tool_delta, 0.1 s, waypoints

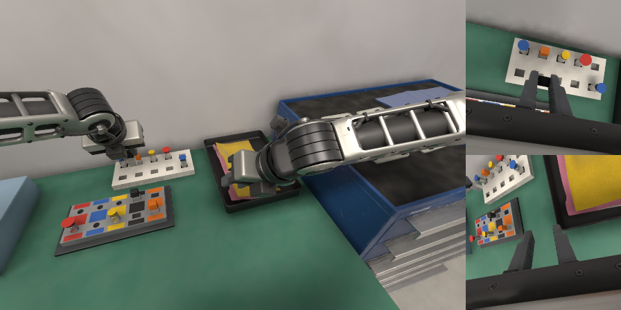R 3 336 311, -50 76 42, 87 42 26, 29. L -270 348 428, -16 84 52, 96 0 29, 17. Base. Head -20 40. Camera 466, 0 64 77, 100 0 0

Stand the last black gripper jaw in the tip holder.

R500500500499500499500 L466499472500500499483 B500500500 E500501
